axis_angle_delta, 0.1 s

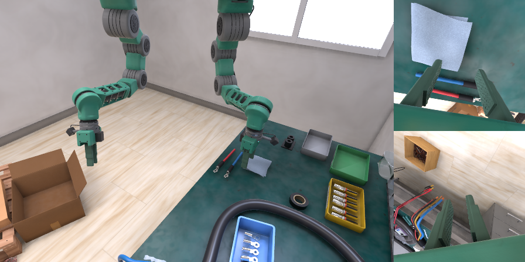R 417 -300 834, 42 3 -91, -91 -5 -42, 24. L 355 305 814, 2 -1 -100, 84 -54 2, 62. Base. Camera 1042 81 1439, -82 1 -57, 0 100 3

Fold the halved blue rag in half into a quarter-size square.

right position: 0.0 0.0 0.0; rotation: -0.89 0.21 -0.40 0.1
left position: -2.7 4.1 0.3; rotation: -0.53 -0.85 0.00 1.1
base: 0.0 0.0 0.0
